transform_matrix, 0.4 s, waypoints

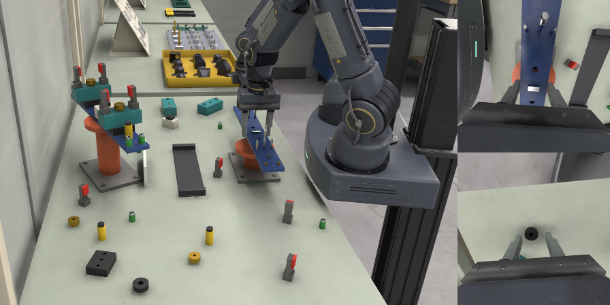R 385 -380 890, 0 0 -100, -26 96 0, 49. L 324 37 968, 0 0 -100, 97 26 0, 56. Base. Camera 305 1297 1536, 7 -89 -45, -99 -10 4
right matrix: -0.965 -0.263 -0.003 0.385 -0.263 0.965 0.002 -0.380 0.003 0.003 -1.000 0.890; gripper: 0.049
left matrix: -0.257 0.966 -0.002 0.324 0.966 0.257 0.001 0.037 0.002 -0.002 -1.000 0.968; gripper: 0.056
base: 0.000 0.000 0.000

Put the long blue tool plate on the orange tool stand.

right matrix: -0.965 -0.263 -0.004 0.385 -0.263 0.965 0.002 -0.379 0.003 0.003 -1.000 0.891
left matrix: -0.257 0.966 -0.002 0.324 0.966 0.257 0.001 0.037 0.001 -0.001 -1.000 0.964; gripper: 0.046
